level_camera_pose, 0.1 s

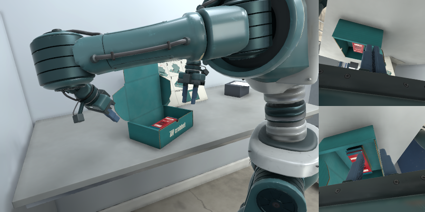R 110 296 898, -17 96 -20, 77 0 -64, 35. L -181 285 719, 41 79 46, -77 3 63, 3. Base. Camera 421, -2 33 94, 100 7 0
R527574475483596480577500436035 L455571430541579546423503563003 B500500500

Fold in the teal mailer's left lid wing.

R523579466490599490576501435035 L444567434548569554423504564007
